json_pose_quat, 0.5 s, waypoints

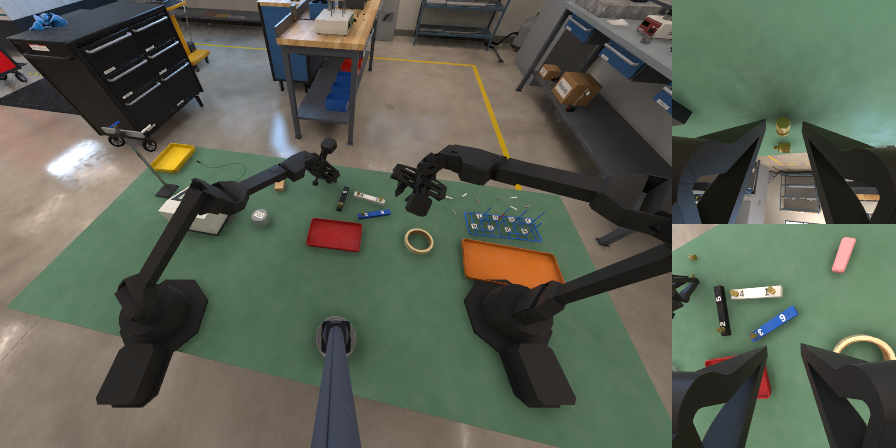R 368 -200 997, 26 22 -94, -29 -91 -30, 30. L 596 28 865, 47 -32 -82, 57 82 0, 33. Head 0 55. Camera -88 0 1508, 57 0 -82, 0 -100 0
{"right": {"position": [0.368, -0.200, 0.997], "rotation": [0.134, -0.971, 0.163, -0.110], "gripper": 0.030}, "left": {"position": [0.596, 0.028, 0.865], "rotation": [0.284, 0.285, 0.911, -0.086], "gripper": 0.033}, "head": [0.000, 0.960]}

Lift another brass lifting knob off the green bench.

{"right": {"rotation": [0.133, -0.971, 0.163, -0.110]}, "left": {"position": [0.594, 0.025, 0.865], "rotation": [0.286, 0.287, 0.910, -0.088]}}
